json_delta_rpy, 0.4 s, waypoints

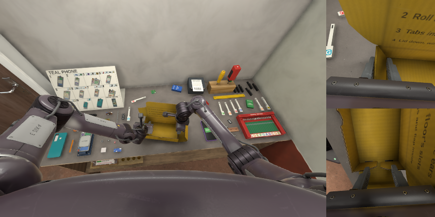R 456 -96 868, 1 0 -100, 100 -8 1, 49. L 507 105 838, 70 -9 -71, -13 -99 0, 27. Base. Head 0 57. Camera 124 0 1612, 54 0 -84, 0 -100 0

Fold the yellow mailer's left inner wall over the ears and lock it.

{"right": {"position": {"x": -1.9, "y": -1.6, "z": -6.7}, "rotation": {"roll": -0.2, "pitch": 0.5, "yaw": 0.2}, "grip": 0.45}, "left": {"position": {"x": 3.8, "y": 6.8, "z": -3.6}, "rotation": {"roll": 0.2, "pitch": -0.1, "yaw": 0.0}, "grip": 0.08}, "base": {"forward": -0.1, "left": 0.1, "turn_left": 0.0}, "head": {"pan": 0.1, "tilt": 0.0}}
